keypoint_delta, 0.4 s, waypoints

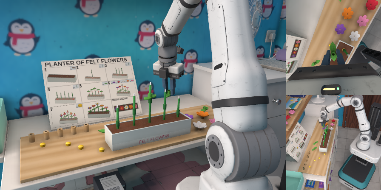R 112 284 922, 11 98 19, 82 1 -57, 19. Base. Camera 454, 0 31 95, 100 -1 0

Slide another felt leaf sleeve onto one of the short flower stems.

R515476472516499505505499505 B500500500
